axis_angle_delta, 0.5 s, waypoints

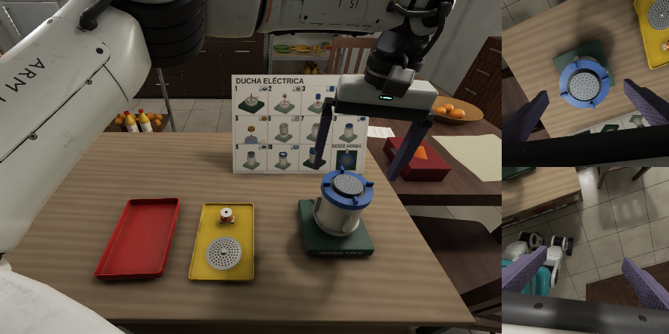R 301 -321 403, 0 0 -100, 0 -100 0, 128. L 540 14 214, -1 0 -100, -22 97 0, 128. Base. Head 27 41. Camera 145 38 509, 67 34 -66, 45 -89 0

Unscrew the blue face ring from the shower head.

right position: 0.0 0.0 0.0
left position: 0.4 0.1 -1.6; rotation: 0.60 -0.80 0.05 0.5
base: 0.0 0.0 0.0
